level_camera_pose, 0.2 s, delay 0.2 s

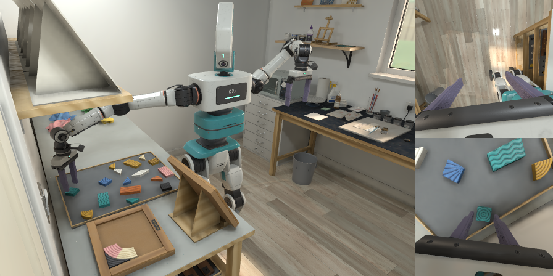R -644 751 1118, 0 100 -1, -15 -1 -99, 59. L 473 422 1420, 0 100 0, -83 0 -56, 128. Base. Camera 804, 0 41 91, 100 -1 0
R339688529500600499485499401059 L618606605500600500417500444128 B500500500

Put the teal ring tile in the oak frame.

R339689530500600500485500401059
